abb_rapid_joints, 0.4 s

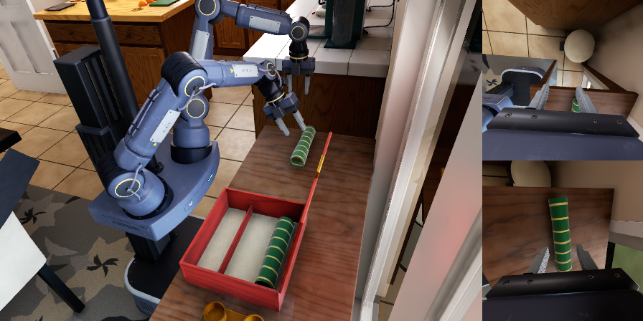R joints -52 58 12 72 -51 62 -9, 446 228 82, 47 1 -88, 88 1 47, 55. L joints 48 12 33 90 -26 76 -99, 406 417 133, 0 0 -100, 100 1 0, 53. Torso joints 383. Base. Camera 706 -702 719, -36 70 -62, 92 39 -9
T_ROB_R: MoveAbsJ [-51.5,57.9,11.7,71.8,-51.1,62.4,-8.7], vmax, fine, tool0;
T_ROB_R: g_MoveTo 55.1;
T_ROB_L: MoveAbsJ [47.7,11.7,32.9,89.9,-26.5,75.9,-99.2], vmax, fine, tool0;
T_ROB_L: g_MoveTo 53.1;
Set_torso [383.4];
Set_base [0.0,0.0,0.0];

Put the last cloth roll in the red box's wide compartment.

T_ROB_R: MoveAbsJ [-51.1,59.4,11.0,71.8,-51.7,60.8,-8.0], vmax, fine, tool0;
